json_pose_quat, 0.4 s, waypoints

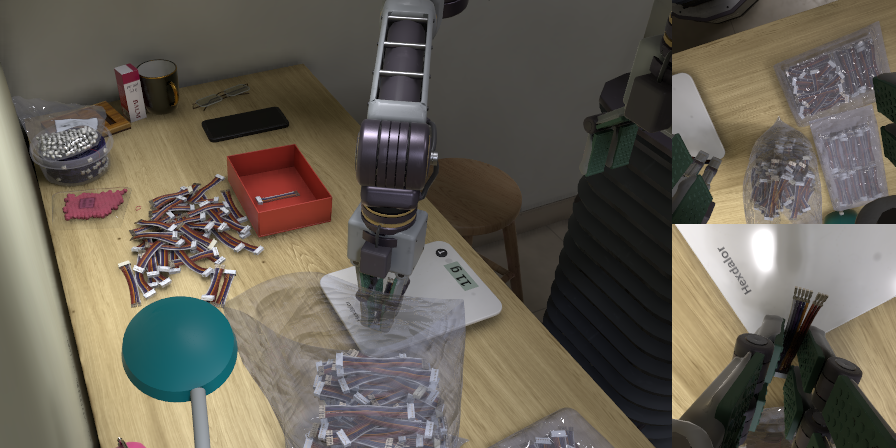R 631 5 833, 1 0 -100, -68 73 0, 13. L 487 222 1104, 0 0 -100, 0 100 0, 112. Camera 960 575 1496, -33 -71 -63, -91 41 1
{"right": {"position": [0.631, 0.005, 0.833], "rotation": [0.004, -0.367, 0.930, -0.001], "gripper": 0.013}, "left": {"position": [0.487, 0.222, 1.104], "rotation": [0.001, 0.000, -1.000, 0.001], "gripper": 0.112}}

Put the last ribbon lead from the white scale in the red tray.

{"right": {"position": [0.643, -0.155, 0.851], "rotation": [0.003, -0.183, 0.983, -0.002], "gripper": 0.007}, "left": {"position": [0.487, 0.221, 1.104], "rotation": [0.001, 0.001, -1.000, 0.000]}}
